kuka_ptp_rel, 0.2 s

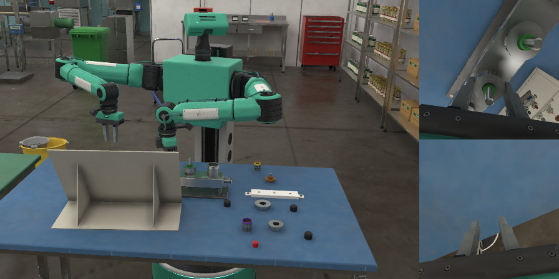R joints 105 65 -105 132 -87 84 -113, 422 -273 971, 0 1 -100, 0 -100 -1, 33. L joints 94 26 -97 105 92 -84 -150, 531 48 950, 0 0 -100, 76 65 0, 48. Torso joints 613. Base. Camera 1953 748 1634, -88 -33 -34, -36 93 2

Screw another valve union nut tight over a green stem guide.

R: PTP_REL {A1 0.02, A2 0.04, A3 0.01, A4 0.07, A5 0.00, A6 0.01, A7 0.03}
L: PTP_REL {A1 0.03, A2 0.04, A3 0.00, A4 0.12, A5 -0.05, A6 0.04, A7 0.30}
L: GRIP(59.1)
